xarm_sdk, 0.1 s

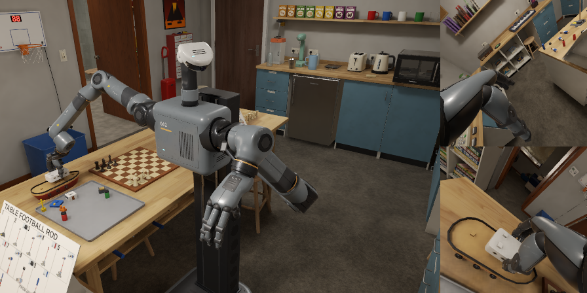R 284 -723 93, 0 -1 -100, 8 -100 1, 46, tips 17 14 124, 26 76 125, 6 76 124, -14 43 56. L 418 440 404, 0 0 -100, -100 0 0, 96, tips 17 13 122, 29 -106 123, 6 -107 125, -18 -107 121. Base. Camera 938 838 914, -72 -56 -42, -62 79 0
right.set_servo_cartesian([283.7, -723.2, 92.8, 179.6, 0.1, 4.7])
right.set_gripper_position(405)
right.move_thumb(17.5, 13.8, 123.8)
right.move_index(26.2, 76.3, 124.7)
right.move_middle(5.6, 75.9, 124.2)
right.move_ring(-13.6, 43.2, 56.0)
left.set_servo_cartesian([417.8, 439.6, 404.2, 180.0, 0.0, -90.0])
left.set_gripper_position(850)
left.move_thumb(16.9, 12.6, 122.0)
left.move_index(29.1, -106.0, 123.5)
left.move_middle(5.6, -106.9, 124.6)
left.move_ring(-18.0, -107.0, 121.0)
base.move(0.0, 0.0, 0.0)

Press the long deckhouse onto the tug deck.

right.set_servo_cartesian([283.7, -722.8, 92.9, 179.5, 0.0, 4.6])
right.set_gripper_position(278)
right.move_thumb(21.1, 46.9, 115.7)
right.move_index(25.2, 59.5, 120.5)
right.move_middle(5.6, 59.6, 119.2)
right.move_ring(-13.4, 43.3, 56.0)
left.set_servo_cartesian([417.7, 439.6, 404.2, 180.0, 0.0, -90.0])
